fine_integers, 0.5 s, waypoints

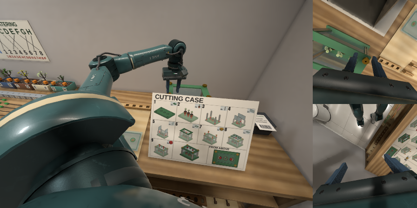R 329 -125 383, 0 0 -100, 0 100 0, 110. L 476 445 208, 1 1 -100, -85 52 -1, 42. Base. Head 53 38. Camera 82 69 543, 47 62 -62, 80 -61 0
32932,-12548,38314,-3,-31406,-21,11000,47631,44478,20828,-15283,27318,-3,4161,0,0,0,9199,6706

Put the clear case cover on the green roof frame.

32915,-12553,38319,-2,-31416,-7,11000,35418,48001,19664,-22288,22108,-5,4161,-2,5,0,9191,6704
